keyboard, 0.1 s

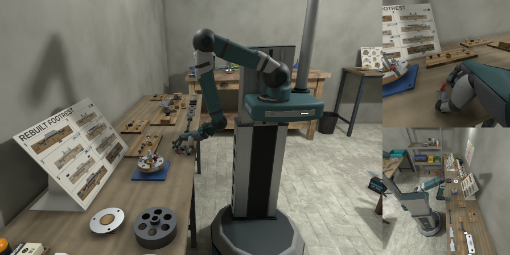R -78 506 896, -47 68 -56, -78 -2 63, 19, tips 17 23 106, 17 71 108, 6 44 74. Base. Camera 508, -2 39 92, 100 4 0

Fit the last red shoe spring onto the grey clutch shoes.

> f1 s1 x1
